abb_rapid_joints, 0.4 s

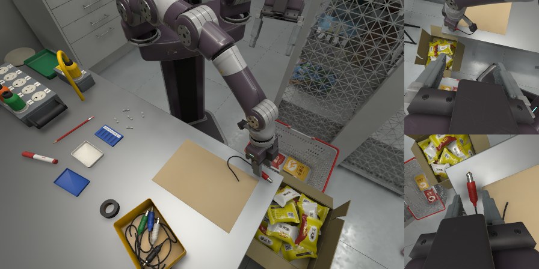R joints -22 70 9 46 0 39 -1, 629 43 41, 25 10 -96, 40 -92 1, 40. L joints 6 -6 8 129 51 36 -98, 404 125 318, 42 -41 -81, -78 -62 -9, 94. Torso joints 763. Camera 861 -243 693, -53 19 -83, 34 94 -1
T_ROB_R: MoveAbsJ [-22.1,69.9,9.3,46.1,0.0,38.9,-1.3], vmax, fine, tool0;
T_ROB_R: g_MoveTo 40.1;
T_ROB_L: MoveAbsJ [6.3,-6.4,8.2,128.7,50.6,35.9,-97.9], vmax, fine, tool0;
T_ROB_L: g_MoveTo 94.0;
Set_torso [763.0];

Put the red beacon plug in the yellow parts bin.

T_ROB_R: MoveAbsJ [-22.2,75.0,8.2,42.1,0.1,37.9,-1.3], vmax, fine, tool0;
T_ROB_R: g_MoveTo 27.1;
T_ROB_L: MoveAbsJ [6.3,-6.4,8.3,128.7,50.6,36.0,-98.0], vmax, fine, tool0;
